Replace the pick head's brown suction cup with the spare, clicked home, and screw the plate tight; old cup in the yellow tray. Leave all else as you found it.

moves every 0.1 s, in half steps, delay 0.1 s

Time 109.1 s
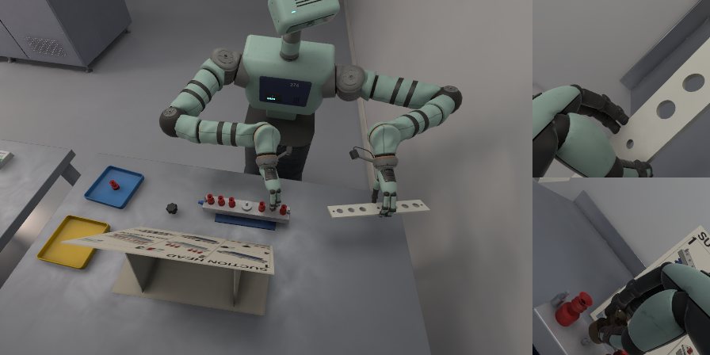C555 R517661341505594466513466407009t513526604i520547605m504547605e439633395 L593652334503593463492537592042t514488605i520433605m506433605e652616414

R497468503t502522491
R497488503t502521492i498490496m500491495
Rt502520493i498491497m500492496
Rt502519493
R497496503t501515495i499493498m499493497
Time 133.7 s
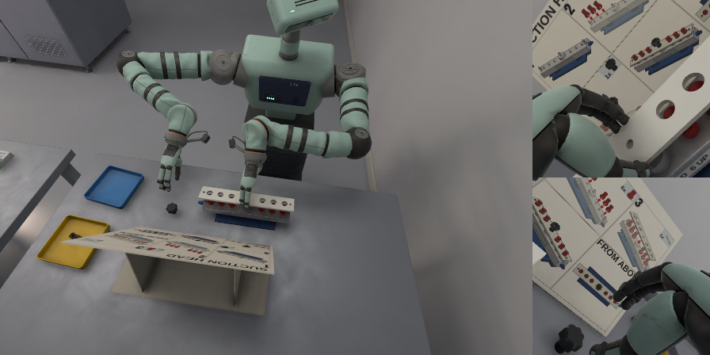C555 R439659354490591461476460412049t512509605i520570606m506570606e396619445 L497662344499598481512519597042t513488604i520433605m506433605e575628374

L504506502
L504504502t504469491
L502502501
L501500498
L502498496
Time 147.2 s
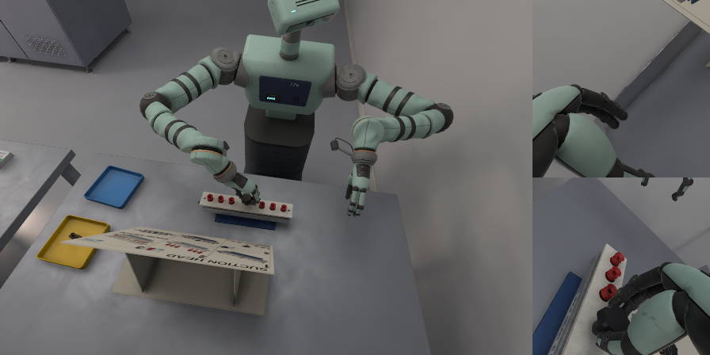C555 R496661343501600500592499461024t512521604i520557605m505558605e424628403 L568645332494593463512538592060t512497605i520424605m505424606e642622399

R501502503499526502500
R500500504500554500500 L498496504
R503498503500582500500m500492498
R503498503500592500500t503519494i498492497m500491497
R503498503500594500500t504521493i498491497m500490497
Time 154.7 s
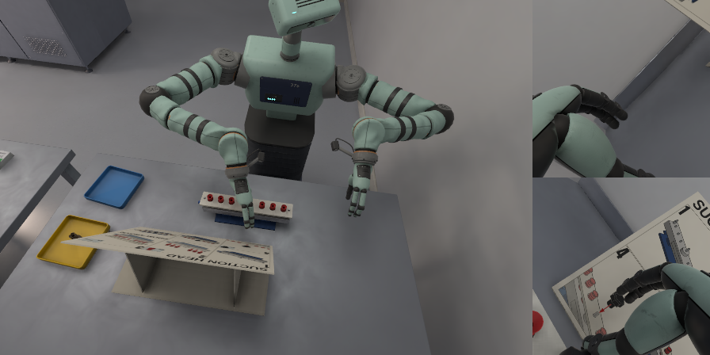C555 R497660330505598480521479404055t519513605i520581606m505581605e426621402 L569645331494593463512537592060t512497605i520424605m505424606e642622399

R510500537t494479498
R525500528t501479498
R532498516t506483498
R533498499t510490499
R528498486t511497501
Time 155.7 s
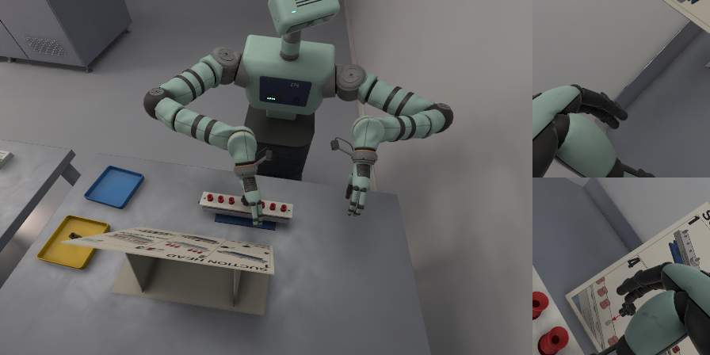C555 R503660331505598480521480404079t520489603i520581606m505581605e430621399 L569645332494593463512538592060t512497605i520424605m505424606e642622399

R462500501t493509501
R465500515t489504500
R473500528t486496500
R485500535t486488500
R500502539t487481499
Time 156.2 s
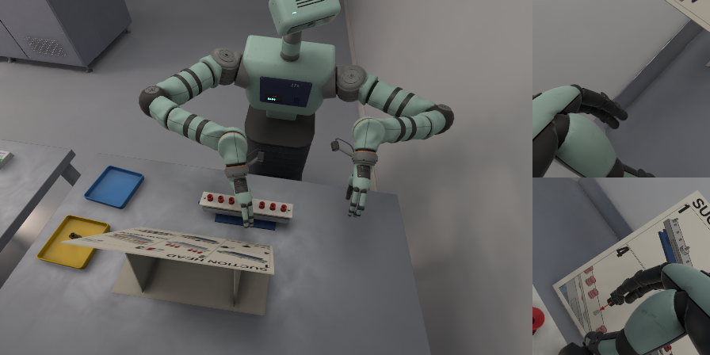C555 R495660332504598480520479404052t515516605i520581606m505581605e424621403 L568645331494593463512537592060t512497605i520424605m505424606e642622399

R518502534t494477498e506498496
R530500522t501479497e516496489
R534498506t506486498
R533498495t509493499
R523500482t511499501
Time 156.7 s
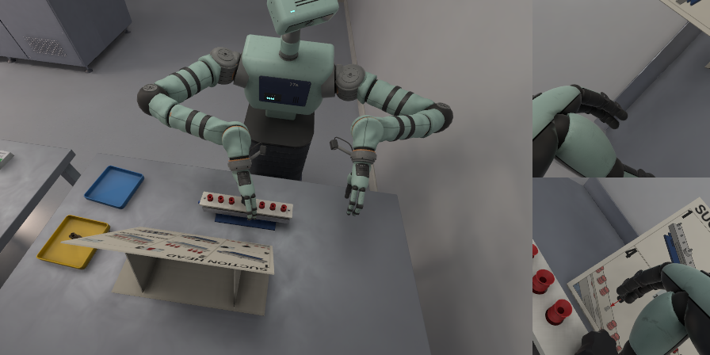C555 R500660336505598480522479405080t503489601i520581606m505581605e427620401 L568645332494593463512538592060t512497605i520424605m505424606e642622399

R511500474t510504502
R497498472t507509503
R483498473t502511503
R472500484t497511502
R465500496t494510501
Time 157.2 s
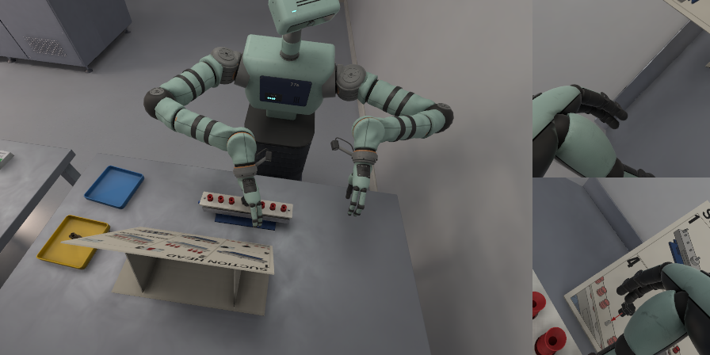C555 R502660330505598480521480404078t522491603i520581606m505581605e430621399 L569645332494593463512538592060t512497605i520424605m505424606e642622399

R464500508
R469502521t490498500
R479502533t488491500
R488502538t485483499
R486502538t487476498
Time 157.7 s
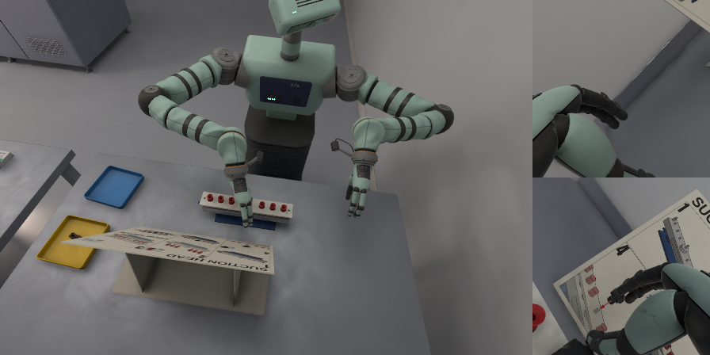C555 R496660331505598480520479404050t518518604i520581606m505581605e425621403 L569645331494593463512537592060t512497605i520424605m505424606e642622399

R486502533502498501500t494473498
R506500531512500503500t500483498
R528504532522500505500t505498501
R523506527526500505500t507505502
R507504520525494507500
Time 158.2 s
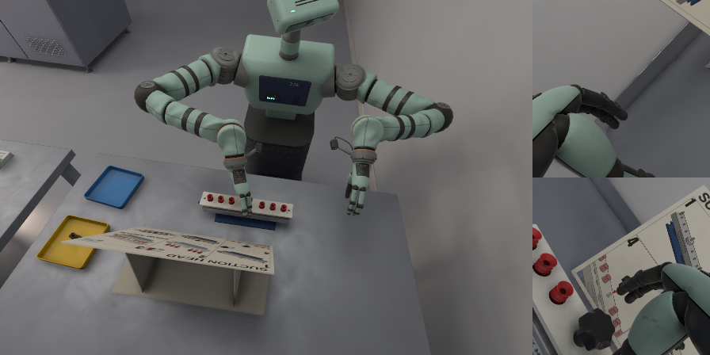C555 R496661341503599488522487403077t507492603i520581606m505581605e424619404 L568645332494593463512538592060t512497605i520424605m505424606e642622399

R497500512517456505500
R498498506506424502500
R497496503498444499500
R496496500499480497500
hold
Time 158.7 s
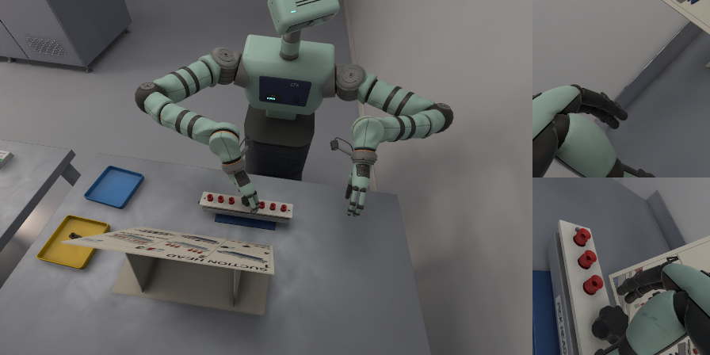C555 R497662343500600500556500417071t512497605i520581606m505581605e423621404 L568645332494593463512538592060t512497605i520424605m505424606e642622399

R501498503500500500500
R501498503500492500500
R499498502500456500500
R499498502500418500500
R497498501500402500500
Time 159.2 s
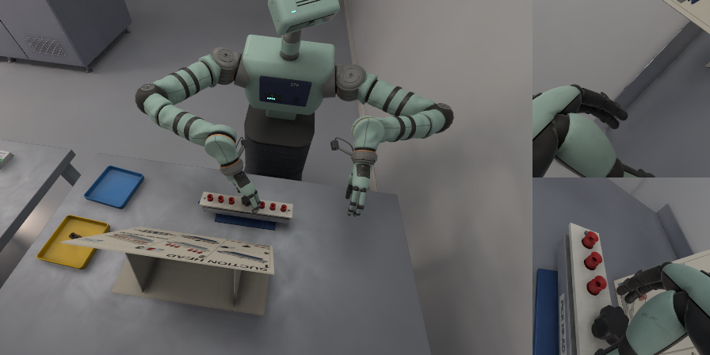C555 R497663343500600500568500427071t512498605i520581606m505581605e422622405 L568645332494593463512538592060t512497605i520424605m505424606e642622399

R499498502500398500500
R501496503500396500500
R501496503500402500500
R501498503498438499500
R500498504500478500500
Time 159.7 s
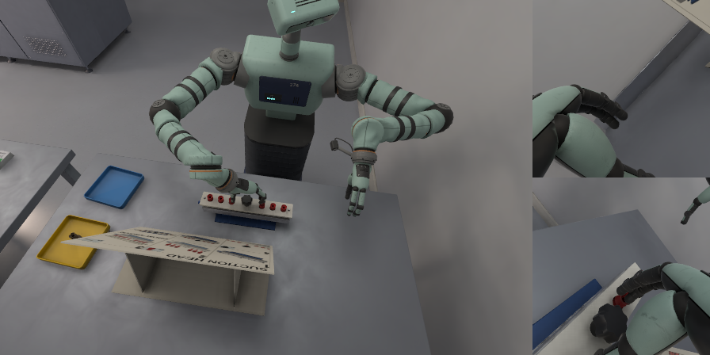C555 R497662343500600500599500512071t512498605i520581606m505581605e434630397 L568645332494593463512538592060t512497605i520424605m505424606e642622399

hold
hold
hold
hold
hold
R497498501
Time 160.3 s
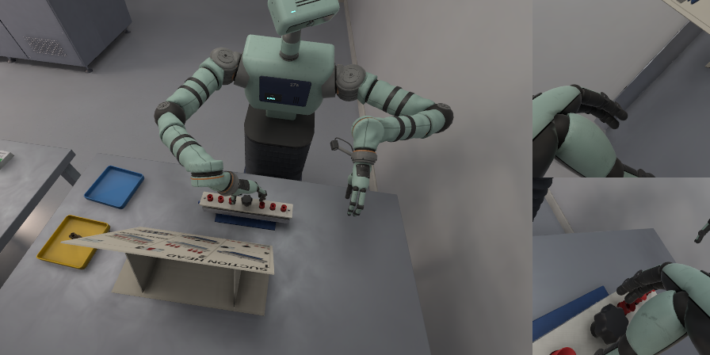C555 R497663343500600500598500522071t512498605i520581606m505581605e436630396 L568645332494593463512538592060t512497605i520424605m505424606e642622399

hold
hold
hold
R499496502500492500500t501504500i500496500m500495500
R499496502500484500500t501510500i500490500m500489500
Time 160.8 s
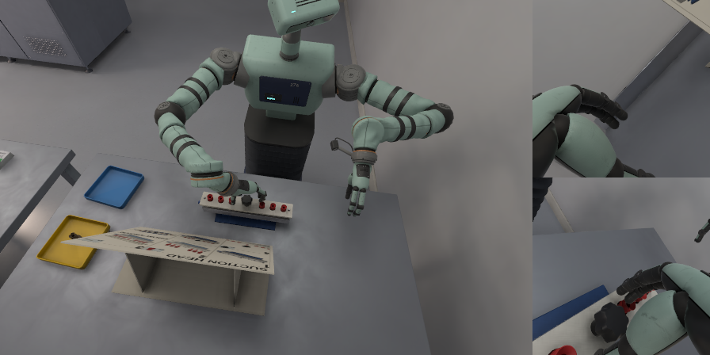C555 R497663343500600500597500523071t512498605i520581606m505581605e436630396 L568645332494593463512538592060t512497605i520424605m505424606e642622399

R498496504500480500500t500510500i500489500m500488500
R500498504500480500500t500510500i500490500m500488500
R501498503498480499500t500510500i500490500m500488500
R499496502498482499500t500510500i500489500m500488500
Rt500510500i500488500m500487500
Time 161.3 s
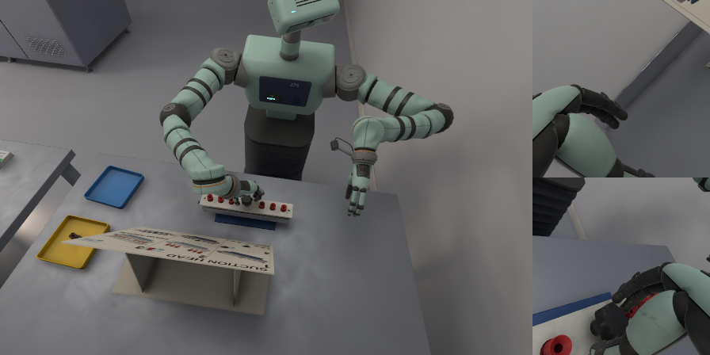C555 R497663343501600500592500540040t513512605i520565606m505563606e441629394 L568645332494593463512538592060t512497605i520424605m505424606e642622399

R498496504499504502500t500510500i500487500m500488500
R498498504499516502500t500511500i500493500m500497500
R497498503500530500500t501505499i500496499m500496498
R495500502500558500500t502518494i498491496m499490495
R497500503500582500500t505529488i498485494m499484492
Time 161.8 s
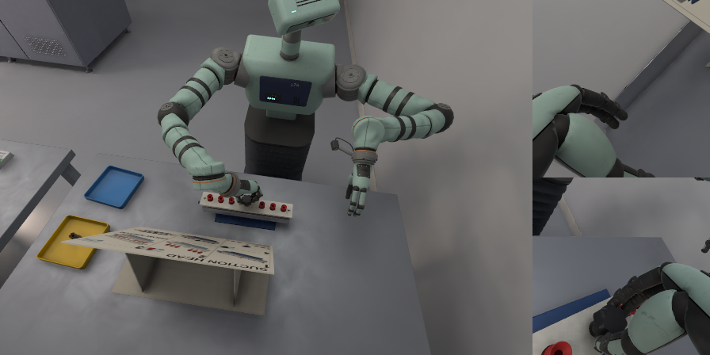C555 R497662343499600500597501526025t511518605i521557606m506556606e439630395 L569645332494593463512538592060t512497605i520424605m505424606e642622399

R497498503500594500500t505531487i497484494m499483492
R497496503499596497500t505532487i497482494m499482492e443474536
R498496504499596497500
R498496504498596499500t506531487
R497496503500596500500t508532487
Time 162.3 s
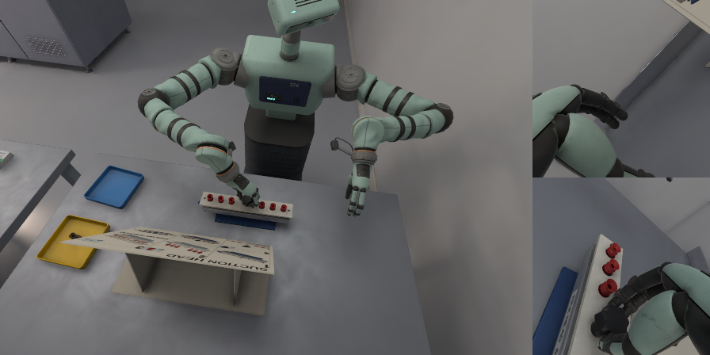C555 R497663343499600500581501442023t508520604i520555605m504556606e423625403 L568645332494593463512538592060t512497605i520424605m505424606e643622399

R497496501501598498500
R497498503498598499500t513531487i497484494m500480491
R495496502497592501500
R493496501500558500500t519531488
R492496503499524502500
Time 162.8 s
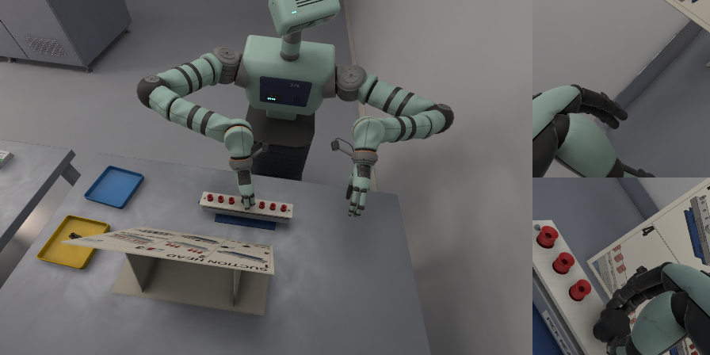C555 R498663343500600500512500401021t500521603i521552605m506557606e427613402 L569645332494593463512538592060t512497605i520424605m505424606e642622399

R492496503499508502500t523532487m499479490
hold
Rt517525492i497489496m498484493
Rt506509499i498496499m496493498
Rt499500500i499500500m497500500
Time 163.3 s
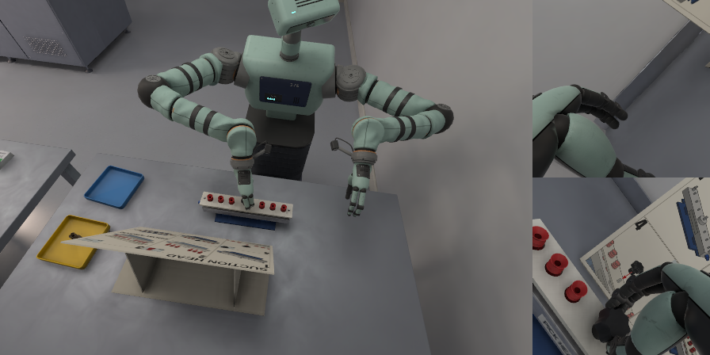C555 R497663343500600499508499400021t501521603i522553605m509557606e428612401 L569645332494593463512538592060t512497605i520424605m505424606e642622399

R494496504t499498500i499501500m499501500
Rt500498500i499502500m499501500
Rt501497500i499502500m499502500
Rt503495500i499505499m499504499
Rt507491501i499511499m499510498
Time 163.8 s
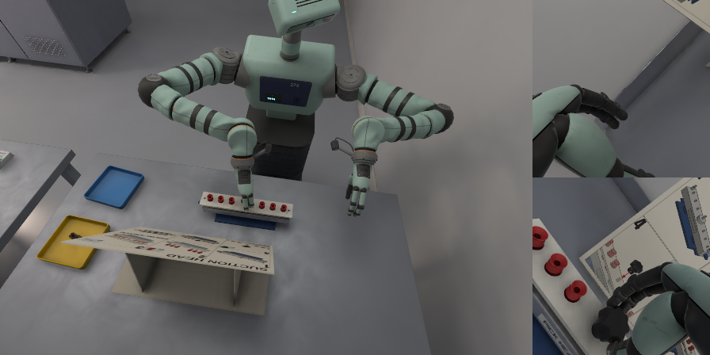C555 R497663343500600500506500400028t500518603i522557606m507560606e429612401 L569645332494593463512538592060t512497605i520424605m505424606e642622399

Rt509488501i500518499m498513499
Rt508488501i498517500m499513500
Rt506491500i499510500m499508500
Rt504495501
Ri500500501m500501500
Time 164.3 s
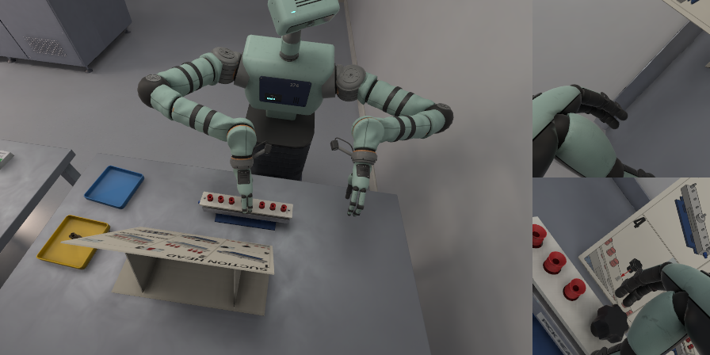C555 R497663343500600500506500400059t511504604i520576605m506576605e429612401 L568645332494593463512538592060t512497605i520424605m505424606e642622399

Rt501500500
Ri500499500
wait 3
R499494502
R498474504
R499450508
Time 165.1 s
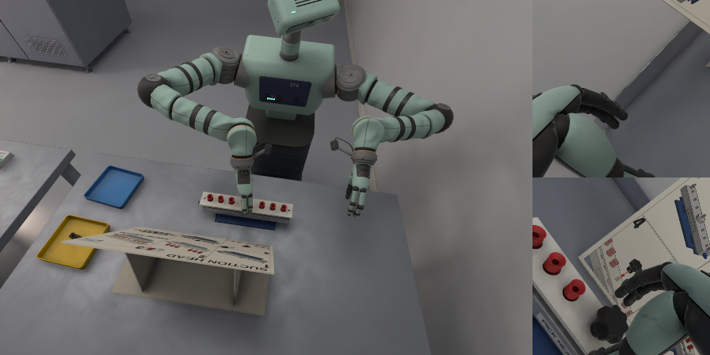C555 R497662343500600500506500400060t512503604i520575605m506576605e429612401 L568645332494593463512538592060t512497605i520424605m505424606e642622399

R495426526492500499500
R490414548482502497500
R484418573475502493500
R479432589469502491500
R481450579473502493500
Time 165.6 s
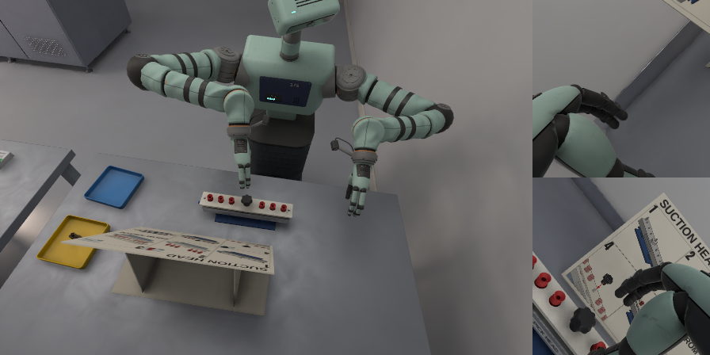C555 R494641357505598481504481402060t512503604i520575605m506576605e419600413 L568645332494593463512538592060t512497605i520424605m505424606e643622399

R486466557482502497500
R494480528490502498500
R501492509
hold
hold
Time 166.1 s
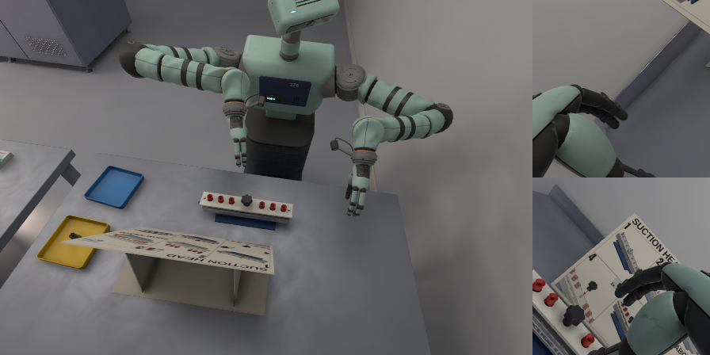C555 R492636364506596472503471404060t512503604i520575605m506576605e416598418 L568645332494593463512538592060t512497605i520424605m505424606e642622399

hold
hold
R498496504
R498496504
hold
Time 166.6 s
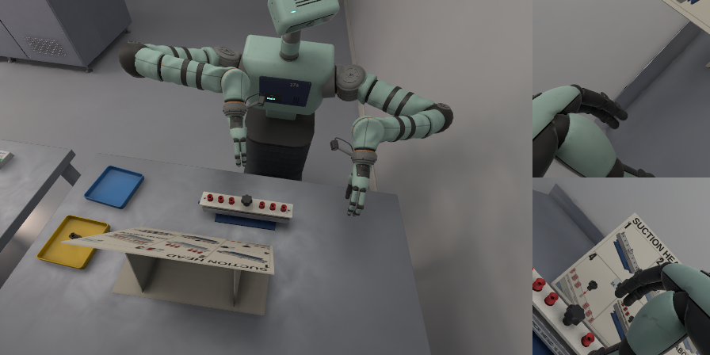C555 R492636364506596472503472404060t512503604i520575605m506576605e416598418 L568645332494593463512538592060t512497605i520424605m505424606e642622399

hold
hold
hold
hold
hold
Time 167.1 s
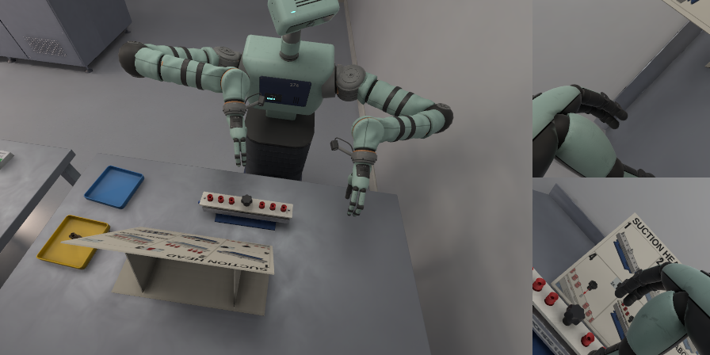C555 R492636364506596472503472404060t512503604i520575605m506576605e416598418 L568645332494593463512538592060t512497605i520424605m505424606e642622399

hold
hold
hold
hold
hold
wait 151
done
